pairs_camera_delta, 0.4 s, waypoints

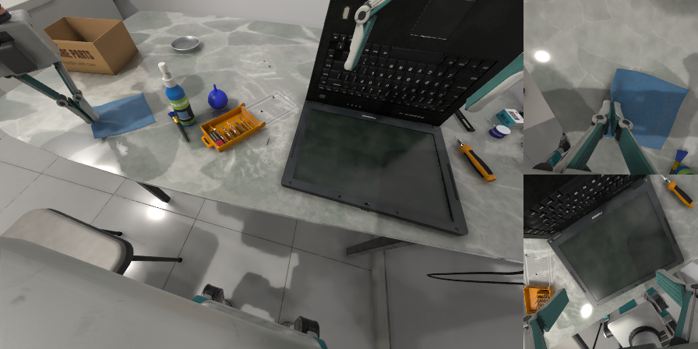R 198 -124 242, 1 50 87, 81 50 -30, 144. L -420 -145 422, 1 50 87, 82 -50 28, 2. Camera 322, 0 -50 -87

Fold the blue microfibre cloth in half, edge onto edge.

R: position x=+0 y=+0 z=+1 rotation rx=-0.1 ry=+0.0 rz=+0.0 grip=+1 | L: position x=+13 y=-20 z=-18 rotation rx=-0.2 ry=-0.2 rz=+0.1 grip=-2
